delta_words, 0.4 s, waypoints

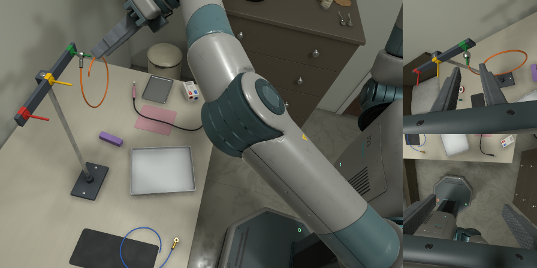R 250 200 574, 0 100 0, 30 0 95, 128. L -168 443 520, -72 65 -24, 19 52 83, 36. Camera 959, 10 82 57, 99 -13 0

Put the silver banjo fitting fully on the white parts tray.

R near 1 tipaway 0 L left 30 down 26 near 13 tipnear 1
